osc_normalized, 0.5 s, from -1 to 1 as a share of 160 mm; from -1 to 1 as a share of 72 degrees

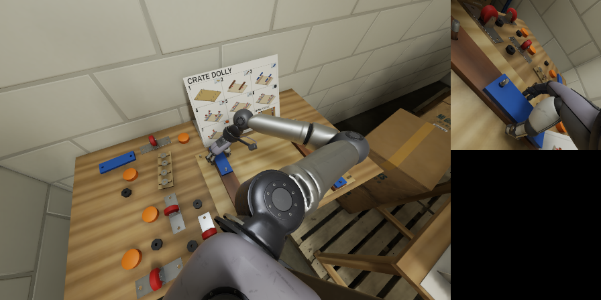R 289 -298 44, 0 0 -100, 50 87 0, 61, tips 12 3 104, 21 75 105, 5 77 105, -9 35 49. Base. Head -54 57. Camera 90 -59 593, 32 -44 -84, -81 -58 0

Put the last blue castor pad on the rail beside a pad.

[-0.002, -0.003, 0.006, 0.000, 0.000, 0.000, -0.61, 0.000, 0.000, 0.000, 0.000, 0.000, 0.000, 0.000, -0.010, 0.002, 0.000, -0.007, 0.022, 0.000, 0.000, 0.000, 0.000, 0.000]
